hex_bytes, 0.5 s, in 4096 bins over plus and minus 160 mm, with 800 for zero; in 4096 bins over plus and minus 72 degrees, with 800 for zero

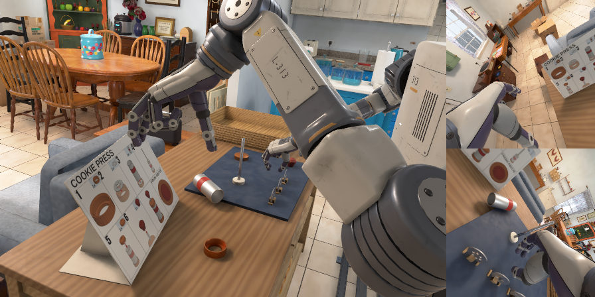R 235 537 1151, 2 96 29, -95 -7 29, 26, tips 15 26 125, 24 67 126, 6 67 125, -10 40 66, -21 39 60. L -60 207 518, 0 100 0, 100 0 -9, 96, tips 15 12 123, 23 -106 124, 6 -106 125, -10 -40 67, -22 -39 60. Base. Camera 656, 3 38 92, 100 -8 0

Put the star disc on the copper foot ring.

7C370E86D873820885BAA800800800800800800800800800800800800800800800800800800800800800000800800800800800800800800800800800800800800800800800800
